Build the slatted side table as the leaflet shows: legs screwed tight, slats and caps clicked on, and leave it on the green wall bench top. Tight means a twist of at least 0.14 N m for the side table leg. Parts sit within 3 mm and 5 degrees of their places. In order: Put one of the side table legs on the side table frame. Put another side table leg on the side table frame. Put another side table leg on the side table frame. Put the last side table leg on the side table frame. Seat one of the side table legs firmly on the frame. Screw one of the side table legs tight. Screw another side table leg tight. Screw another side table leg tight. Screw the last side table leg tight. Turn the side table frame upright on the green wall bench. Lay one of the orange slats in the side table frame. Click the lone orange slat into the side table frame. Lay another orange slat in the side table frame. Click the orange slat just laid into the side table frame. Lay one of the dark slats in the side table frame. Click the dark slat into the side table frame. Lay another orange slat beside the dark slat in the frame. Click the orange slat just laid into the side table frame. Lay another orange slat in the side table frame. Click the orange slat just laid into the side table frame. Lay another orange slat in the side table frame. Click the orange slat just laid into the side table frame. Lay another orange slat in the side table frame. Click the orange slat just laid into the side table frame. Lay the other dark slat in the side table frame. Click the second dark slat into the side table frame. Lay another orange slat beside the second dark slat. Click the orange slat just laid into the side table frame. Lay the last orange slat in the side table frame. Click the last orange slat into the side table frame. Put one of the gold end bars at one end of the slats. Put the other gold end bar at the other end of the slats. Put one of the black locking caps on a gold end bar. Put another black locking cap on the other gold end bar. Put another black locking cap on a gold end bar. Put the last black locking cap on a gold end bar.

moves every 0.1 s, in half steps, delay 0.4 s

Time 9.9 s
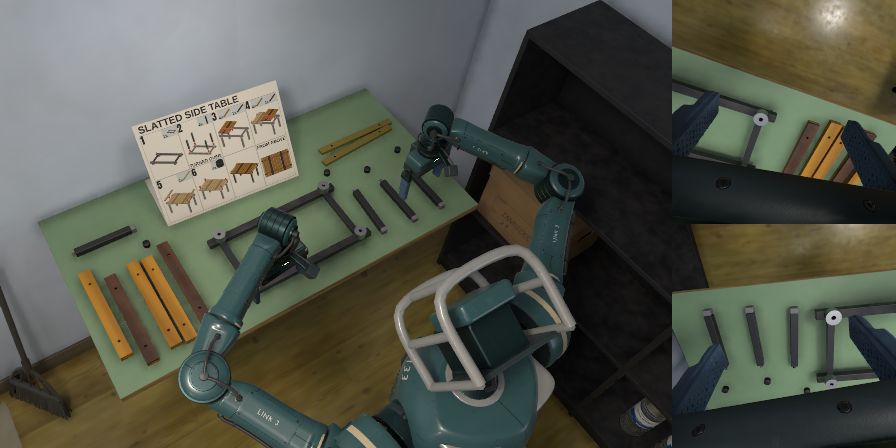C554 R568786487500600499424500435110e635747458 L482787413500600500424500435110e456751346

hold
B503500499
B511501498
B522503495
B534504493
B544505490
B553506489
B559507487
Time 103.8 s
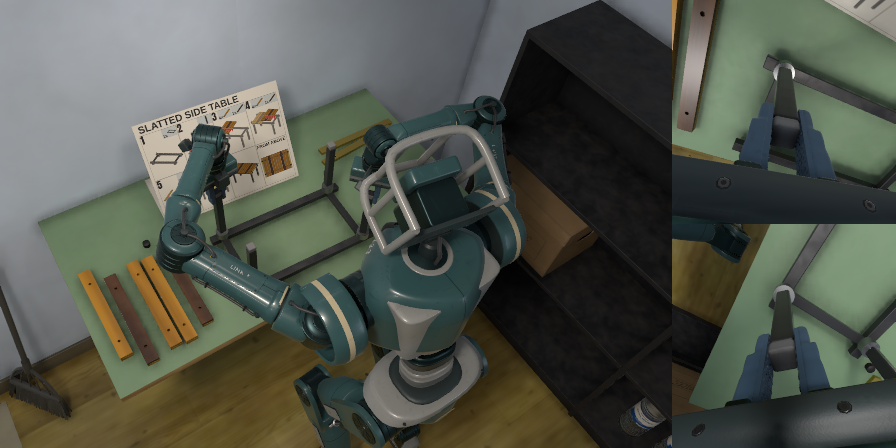C554 R538805490501600500406500534019e606758521 L440806485500600500581500558020e436749411

R500500500500618500500 L500500500499620499500
R499500501500620500500e504486499 L501500501499622499500
R499500501501620501500 L501500501499620499500
R499500501501620501500 L500500500499620499500e500504500
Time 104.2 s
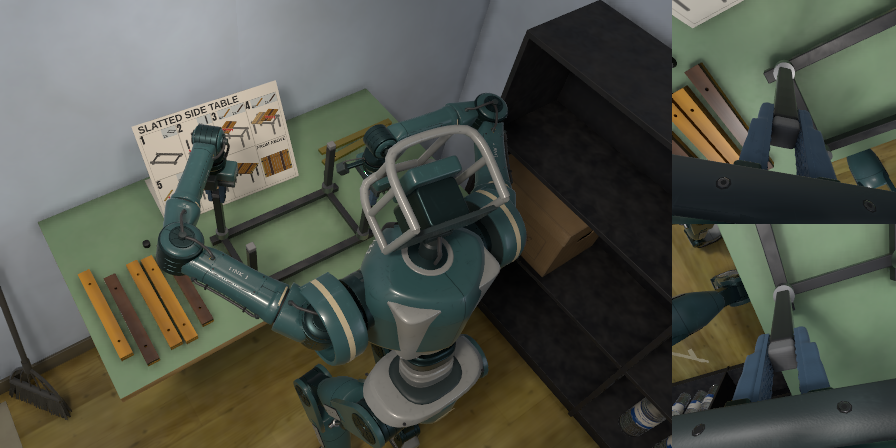C554 R538805490501600500464500593019e606755520 L439806485500600501597500478020e435750411

R500500500501620501500 L501500499499620499500
R500500500501620501500 L501500499499620499500
R500500503501618501500e504482496 L501500499499618499500
R500500503501620501500 L501500499499620499500
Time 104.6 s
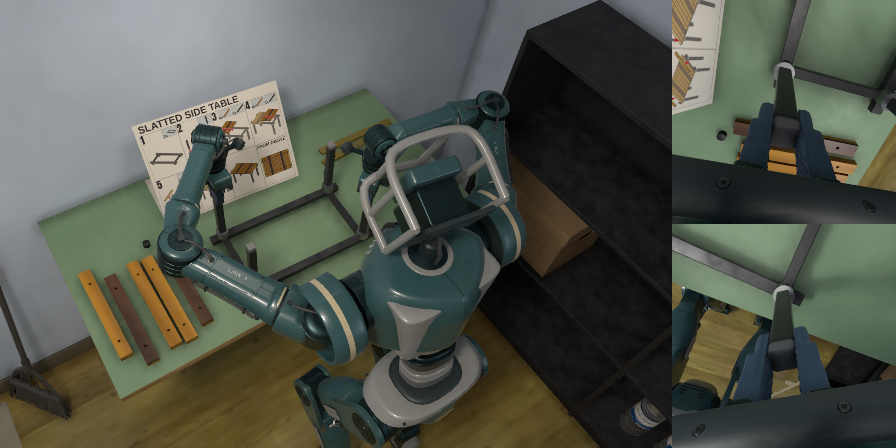C554 R538806490501600500547500588019e606753520 L439806486500600501547500412020e435753411

R501500501500620500500 L501500499499620499500e501500504
R501500501500620500500 L500500500499620499500
R500500500500616500500 L500500500499616499500
R500500500500582500500e501482496 L500500500499582499500
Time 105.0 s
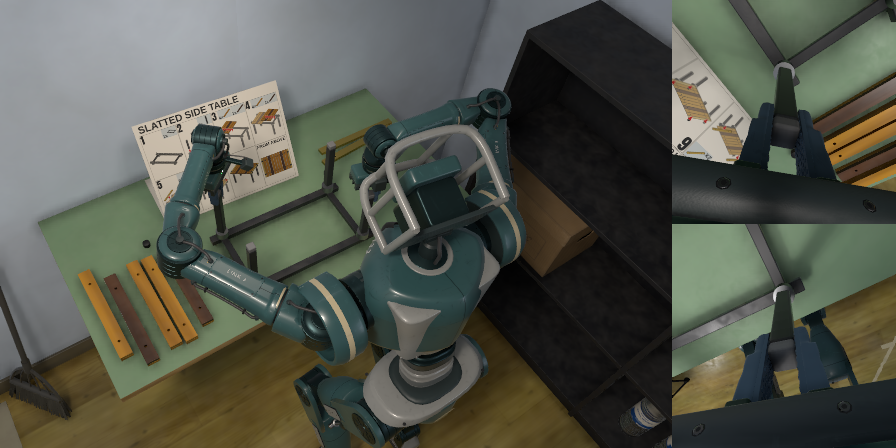C554 R538806490500600500597500523019e607750520 L439806486500600500464500407020e435754411

R501500501500536500500
hold
L500500500499500499500
hold
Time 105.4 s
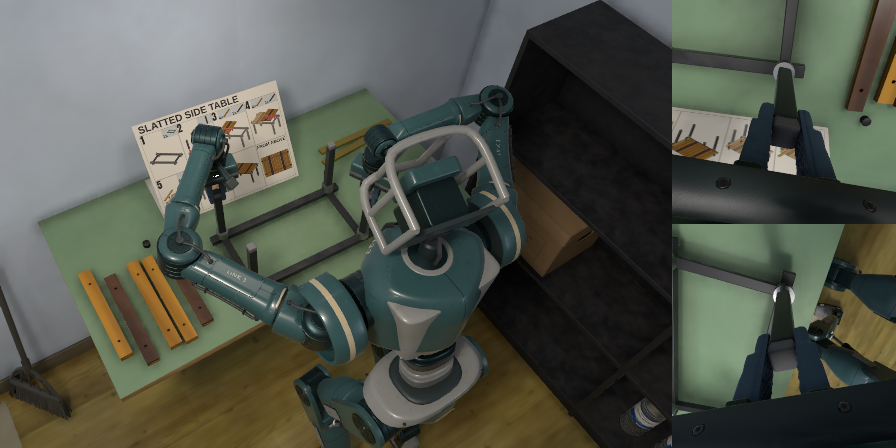C554 R538806490500600500581500442019e607747519 L440806485500600500406500466020e435755411

R500500500500498500512 L500500500499500499512
hold
hold
hold
R500500500500498500500 L503500500500498500500
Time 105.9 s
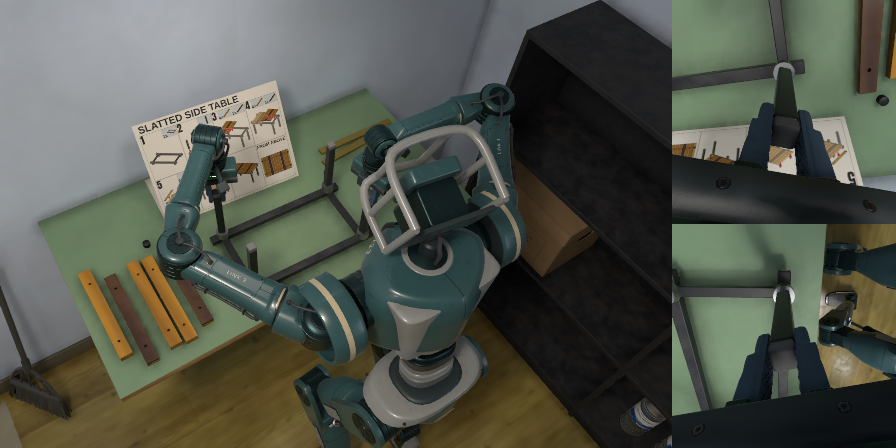C554 R538806490500600500571500429019e607746518 L440806485500600500402500481020e435755411

R500500500500462500500 L503500500500462500500
R501500501500416500500 L500500500499416501500
R500500500500390500500 L499500499499390501500
R500500500501382501500 L500500500500382500500
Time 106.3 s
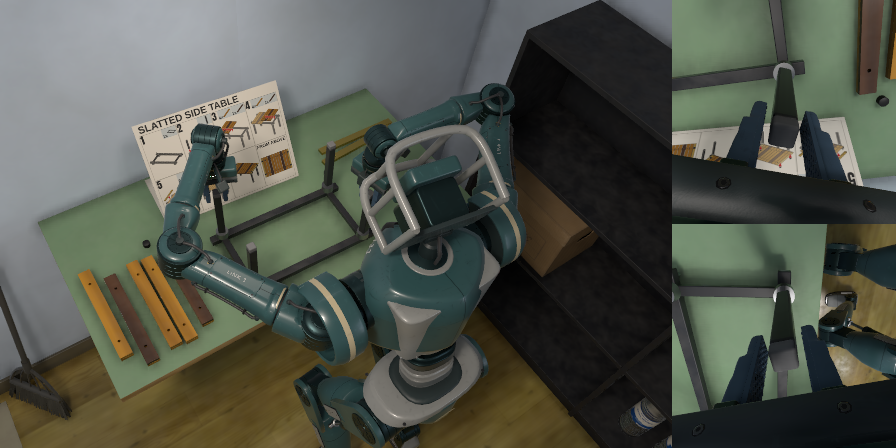C554 R538806490500600500571500430031e607746518 L439806485501600500402501481032e435755411

R501500499501380501500 L500500500500380500500e501488499
R500500500500380500500 L500500500500380500500
R500500500501380499500 L500500500499380501500
R499500499500380500500e496508501 L500500500500380500500
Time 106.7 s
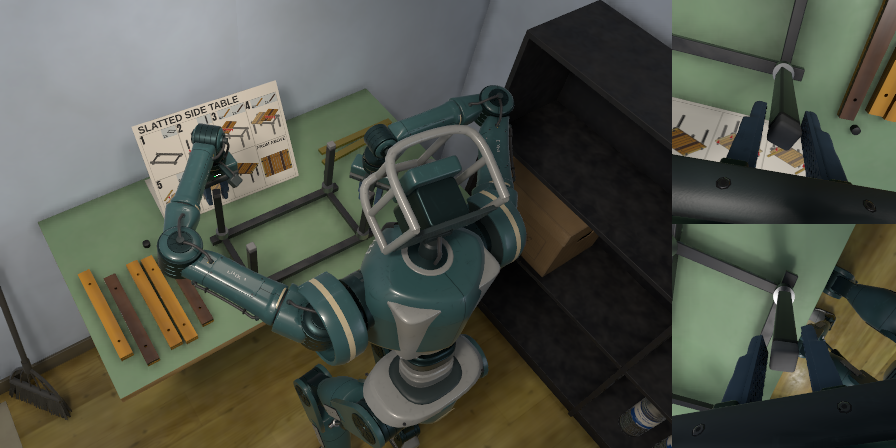C554 R538806490500600500596500471031e607748519 L440806485500600499422500437032e435755411

R499500499500380500500 L500500500500382500500
R500500500500382500500 L500500500501382501500
R500500500500382500500 L500500500499382501500
R500500500500382500500 L500500500499382501500e504484501
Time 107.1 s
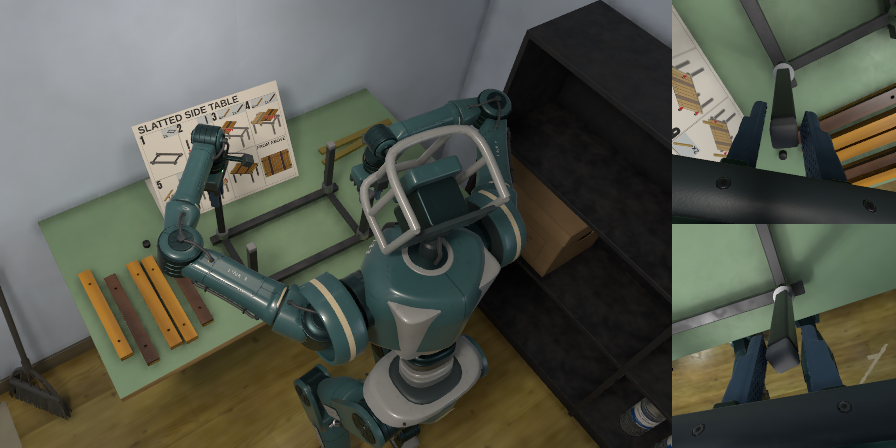C554 R538806490500600500584500554031e607752520 L440806485501600500497500400032e435753411

R500500500501380501500 L500500500500380500500
R500500500500380500500e503508503 L500498500501380501500
R500500500500380500500 L499500499500380500500
R500500500500382500500 L500500500499380501500
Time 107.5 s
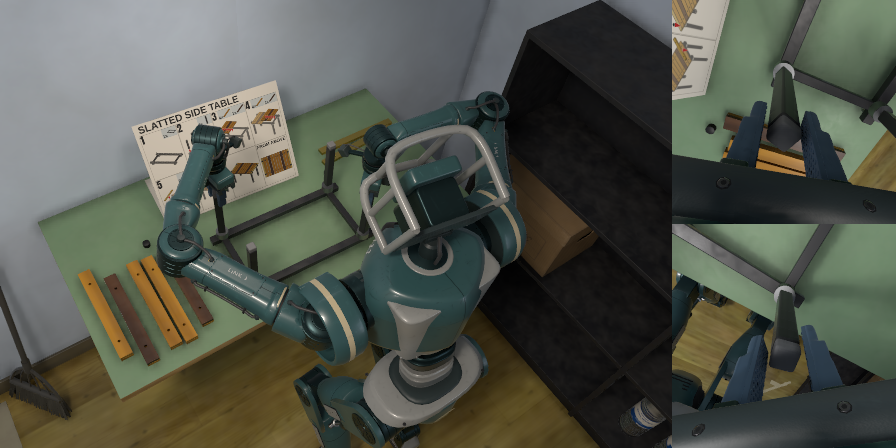C554 R538806490500600500514500599031e606754520 L440806485500600500574500432032e435752411

R500500500500382500500 L500500500499382501500
R500500500500382500500e499510501 L501500501500382500500
R500500500500380500500 L500500500500380500500
R500500500500382500500 L499500499499382501500
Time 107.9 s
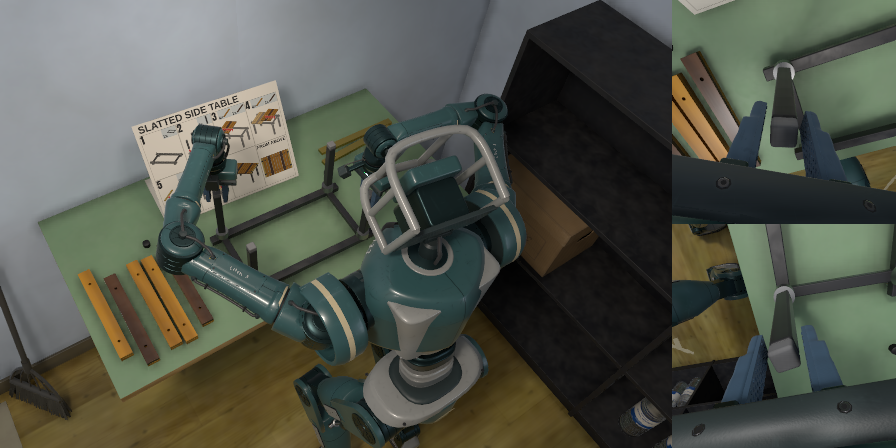C554 R538805490500600500434500575031e606756521 L440806485500600501599500512032e436749411

R500500500500380500500e499506501 L500498500499380501500e506484503
R500500500500384500500 L500500500499384501500
R500500500500418500500 L500500500500418500500
R500502500500466500500 L500500500500466500500
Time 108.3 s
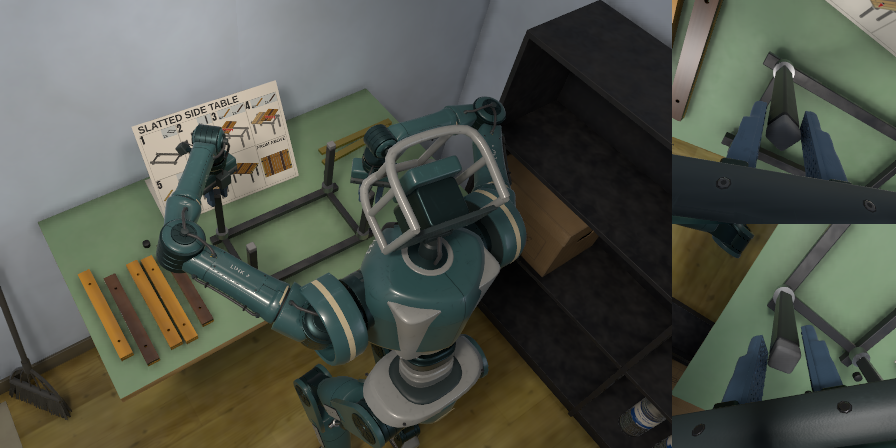C554 R538806490500600500400500501031e606759521 L440806485500600500557500582032e436748411

L500500500
hold
R500498500500500500468 L500500500500500500468
hold
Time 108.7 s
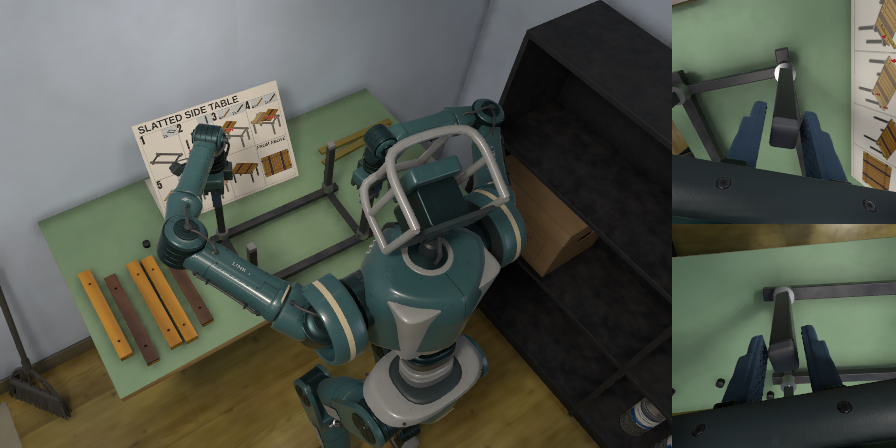C554 R538806490500600500428500431031e605761521 L440806485500600499484501599032e437746411

hold
hold
R500500500500504500500 L500500500500504500500
R500500500500538500500 L500500500500540500500
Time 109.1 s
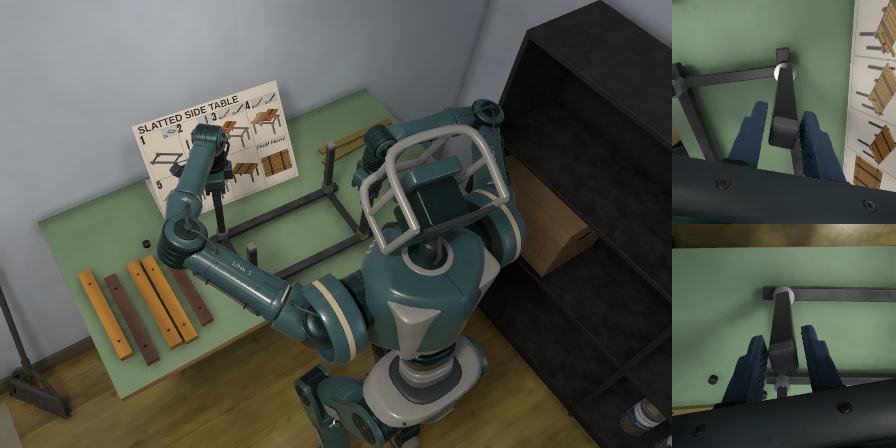C554 R538806490500600500430500429028e605761521 L440806485500600499481501598026e437745411

R500500500500584500500 L500500500500584500500
R500500500500612500500e501488499 L500500500501612499500
R500500500500618500500 L500500500501618499500
R500500500500620500500 L500500500501620499500
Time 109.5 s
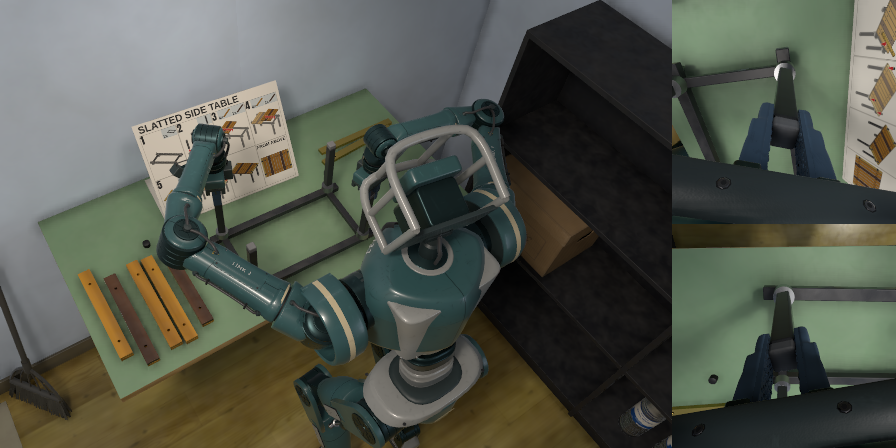C554 R538806490500600500429500429019e605761521 L440806485500600500482500598020e437745411

R500500500500618500500e500484497 L500500500499618499500
R500500500500618500500 L500500500499618499500e500504500
R500500500500620500500 L500500500500620497500
R500500500500622500500 L500500500499620499500
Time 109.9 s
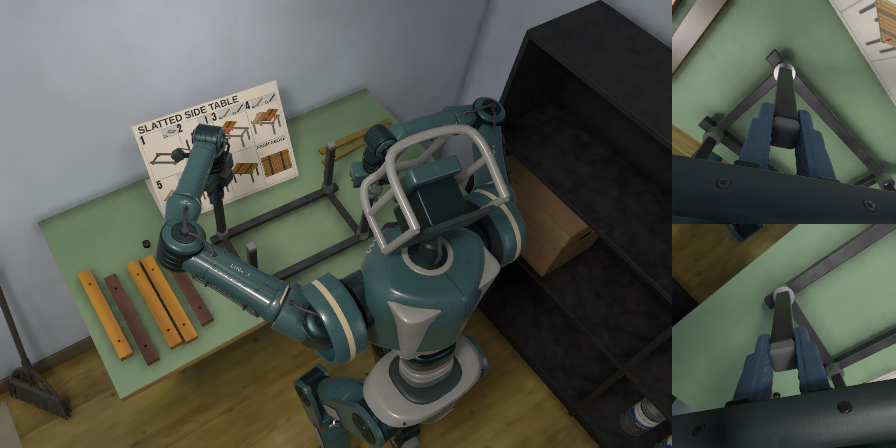C554 R538806490500600500400500492019e606759521 L440806485500600500550500587020e436748411

R500500500500620500500 L500500500499618499500
R501500499500620500500 L500500500500620497500
R501500499500618500500e504486499 L500500500499618499500
R500500500499620501500 L500500500499620499500
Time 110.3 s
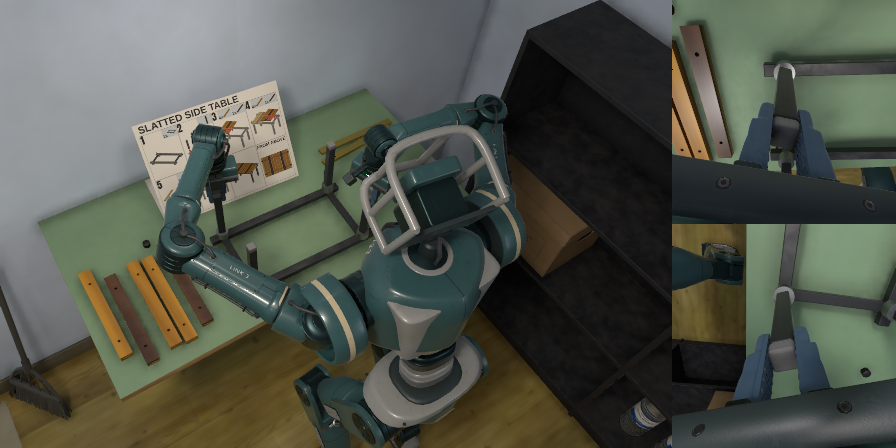C554 R538806490500600500428500570019e606756521 L440806486500600500598500519020e436749411

R500500500499620501500 L500500500499618499500e500504500
R500500500499622501500 L500500500499620499500
R500500500499618501500e504482496 L500500500499620499500
R500500500499618501500 L500500500499620499500
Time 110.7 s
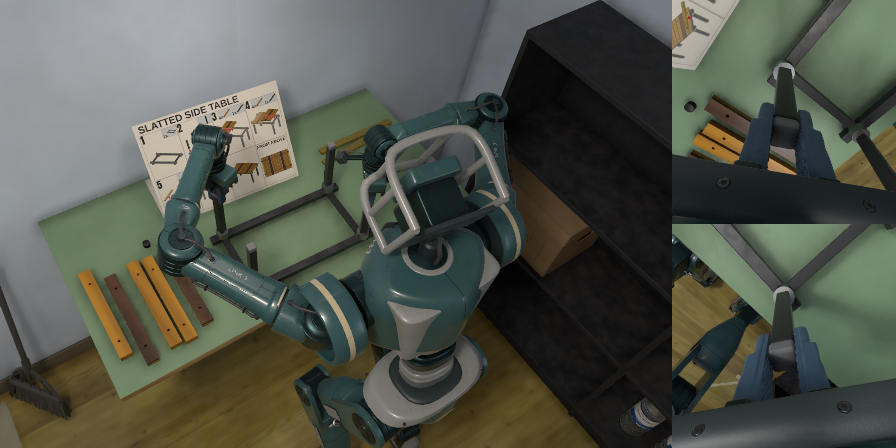C554 R538806490500600500506500600019e606754520 L440806486500600500579500439020e435752411

R501500499500618500500 L500500500499618499500
R500500500500620500500 L500500500499618499500e501500504
R500500500499620501500 L501500499499620499500
R500500500500618500500 L501500499499618499500
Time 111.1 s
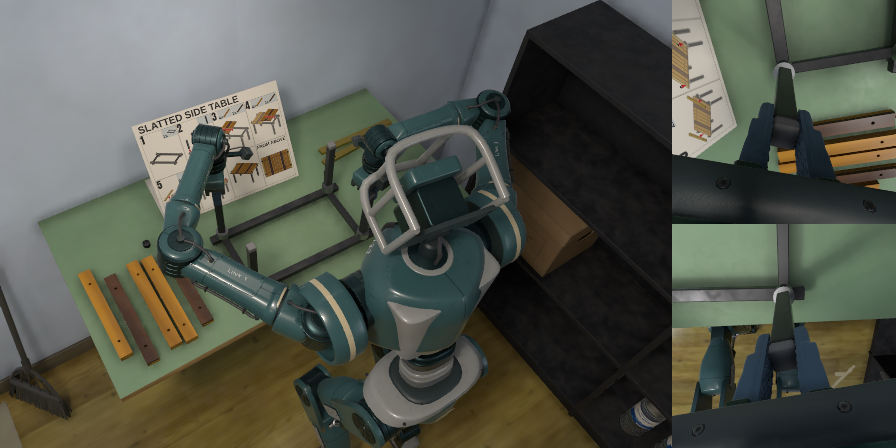C554 R538806490500600500580500561019e607751520 L440806486500600500505500400020e435753411

R500500500500614500500e501482496 L500500500499616499500
R500500500500582500500 L500500500499582499500
R500500500500536500500 L501500499499534499500
hold
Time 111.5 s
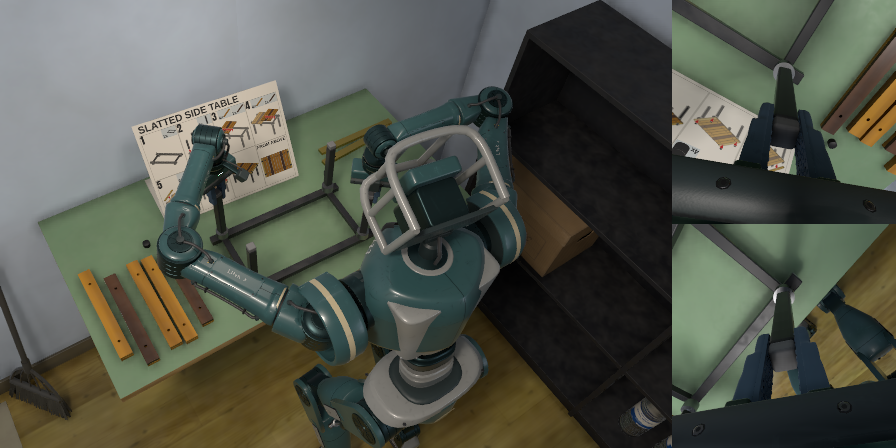C554 R538806490500600500598500479019e607749519 L440806486500600500428500431020e435754411

hold
R500500500501498501512 L500500500497500500512
hold
R500500500500500500500 L500500500499500499500
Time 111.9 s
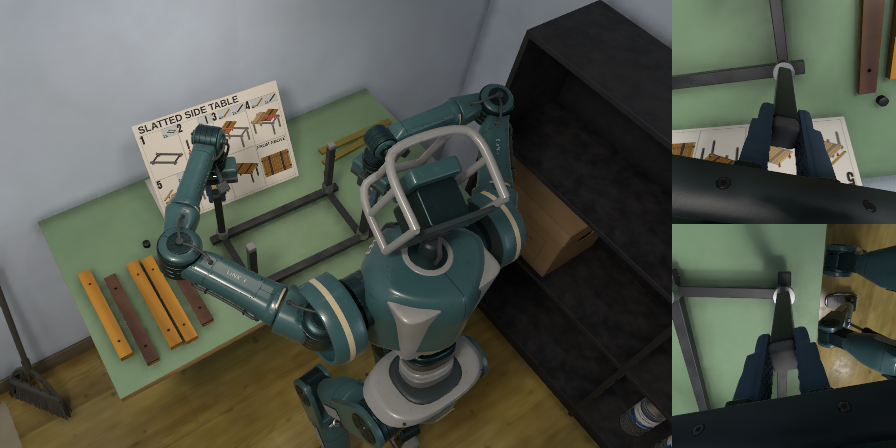C554 R538806490500600500571500429019e607746519 L440806486500600500402500481020e435755411

hold
hold
hold
R500500500500496500500 L500500500500498500500
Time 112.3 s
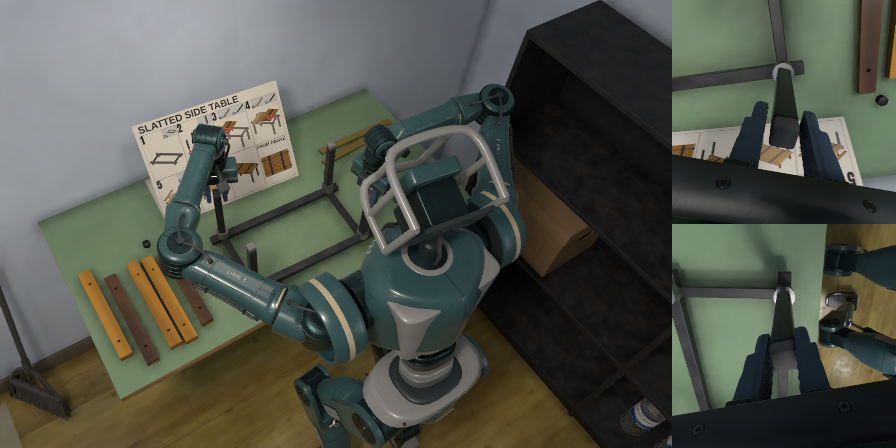C554 R538806490500600500571500430019e607746519 L439806486500600499402500481032e435755411

R500500500500464500500 L500500500500482500500
R500500500500424500500 L500500500500462500500
R500502500500398500500 L500500500500450500500
R500502500500392500500e504510504 L500500500500446500500
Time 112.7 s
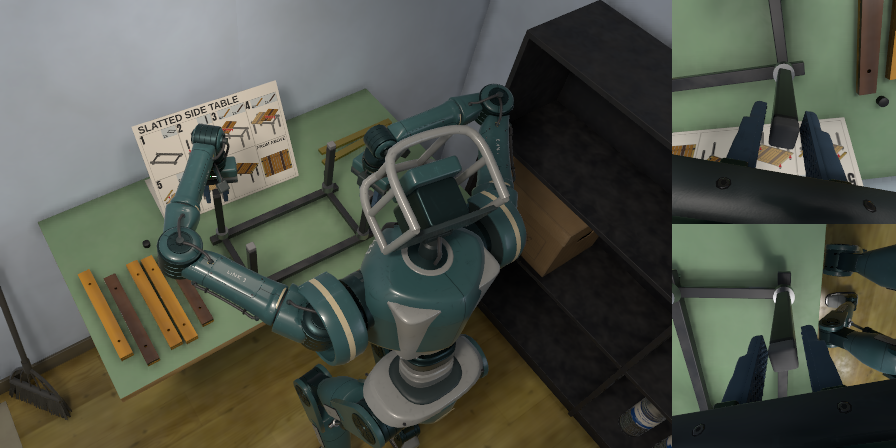C554 R538806490500600500571500429031e607746519 L440806485500600499402500481032e435755411

R500500500500390500500 L500500500500446500500
R500500500500392500500 L500500500500446500500
R500500500500392500500 L500500500500446500500
R499500501500390500500 L500500500500446500500
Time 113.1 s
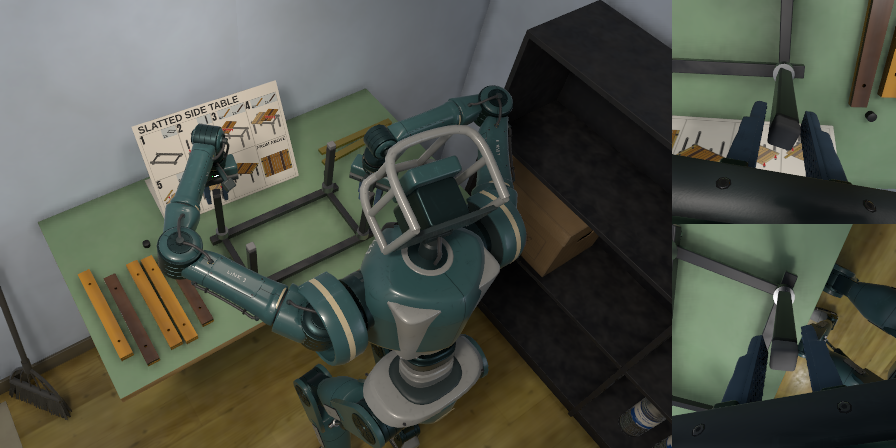C554 R538806490500600500595500468031e607748519 L440806485501600499409500459032e435755411

R500500500500392500500e503508503 L501500499499446501500
R500500500500392500500 L501500499499446501500
R500500500500392500500 L501500501500446500500
R500500500500390500500 L500500500500446500500e501490499
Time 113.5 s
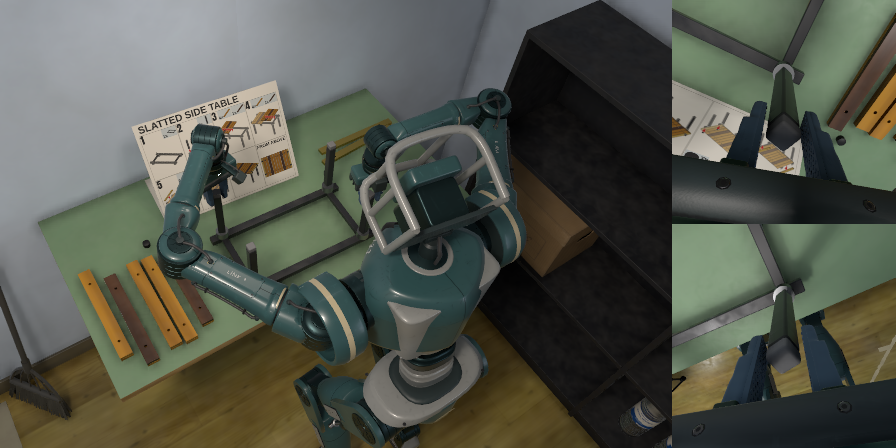C554 R538806490500600500590500544031e607751520 L439806485501600500432500427032e435755411

R500500500500390500500 L500502500500446500500
R500500500500392500500 L500500500500448500500
R500500500500392500500e499508501 L500500500500446500500
R500500500500392500500 L499500501500446500500
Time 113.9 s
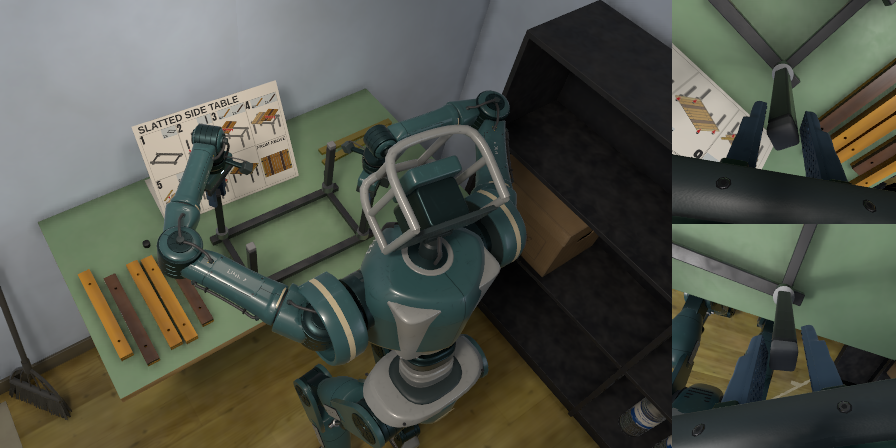C554 R538806490500600500533500595031e606753520 L440806485501600500465500406032e435754411

R500500500500424500500 L500500500500464500500
R500500500500468500500 L500500500500484500500
R500500500500494500500
hold
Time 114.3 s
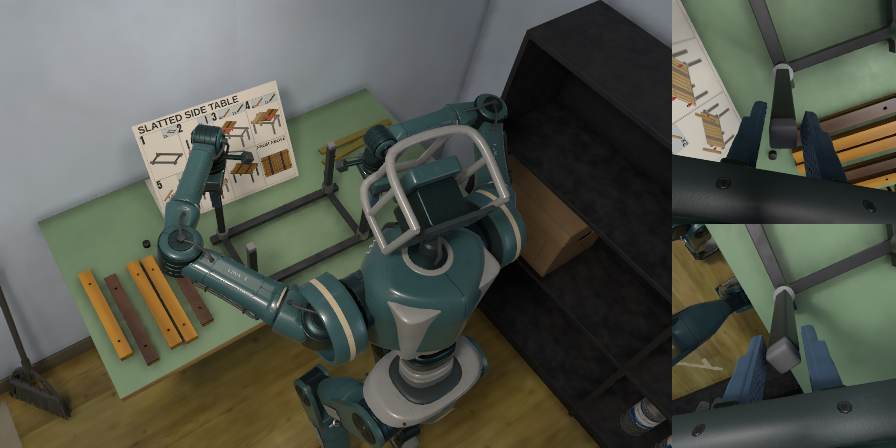C554 R538806490501600500456500590031e606756521 L440806485501600500503500400032e435753411

R500500500500500500468 L500500500500502500468
hold
hold
hold
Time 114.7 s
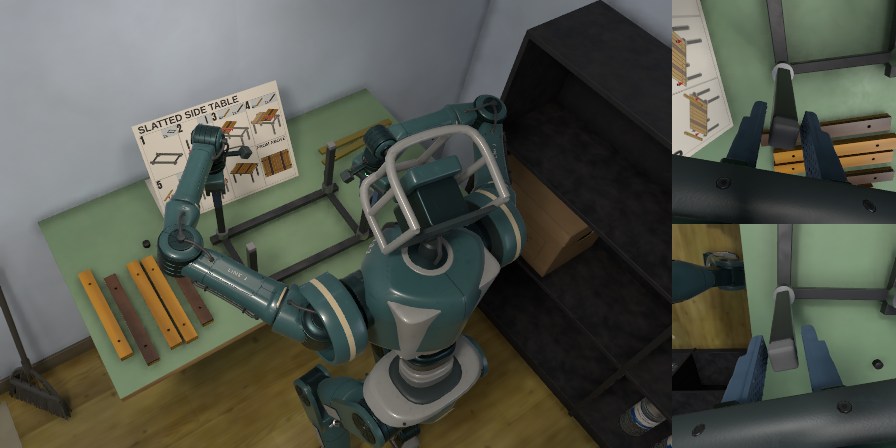C554 R538806490500600500429500570031e606757521 L440806485501600500520500402032e435753411

R500500500500504500500 L501500499500502500500
R500500500500534500500 L500500500500520500500
R500500500500572500500 L500500500500542500500
R500500500500596500500e504486499 L500500500500558500500
